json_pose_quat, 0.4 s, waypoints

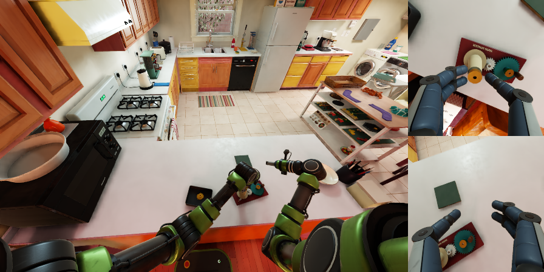R 545 -451 1103, 57 -12 -82, -24 -97 -2, 56, tips 0 -37 145, 12 37 147, -12 36 147. L 448 -263 1043, 0 -1 -100, 43 -90 1, 31, tips 0 25 145, 12 -23 146, -12 -23 146. Base. Camera 129 7 1808, 69 -5 -72, -6 -100 1
{"right": {"position": [0.545, -0.451, 1.103], "rotation": [0.025, 0.946, -0.117, 0.302], "gripper": 0.056, "thumb": [0.000, -0.037, 0.145], "index": [0.012, 0.037, 0.147], "middle": [-0.012, 0.036, 0.147]}, "left": {"position": [0.448, -0.263, 1.043], "rotation": [0.003, 0.975, 0.221, 0.000], "gripper": 0.031, "thumb": [0.000, 0.025, 0.145], "index": [0.012, -0.023, 0.146], "middle": [-0.012, -0.023, 0.146]}, "base": [0.000, 0.000, 0.000]}

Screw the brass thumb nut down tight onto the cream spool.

{"right": {"index": [0.012, 0.036, 0.147]}, "left": {"position": [0.449, -0.263, 1.042], "rotation": [-0.001, 0.976, 0.217, 0.000], "gripper": 0.024, "thumb": [0.000, 0.021, 0.145], "index": [0.012, -0.020, 0.146], "middle": [-0.012, -0.019, 0.146]}}
